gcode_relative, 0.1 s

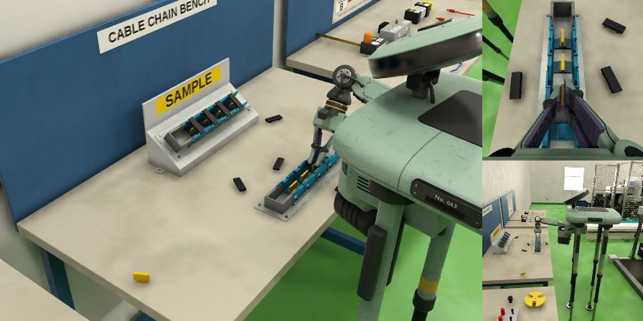R 530 -204 43, -10 57 -82, 98 18 0, 4. Base. Camera -277 866 930, 60 -57 -56, -69 -72 0

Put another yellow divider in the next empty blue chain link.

G91 G1 X0.0 Y0.0 Z0.0 A0.0 B0.0 C0.2 S19.2
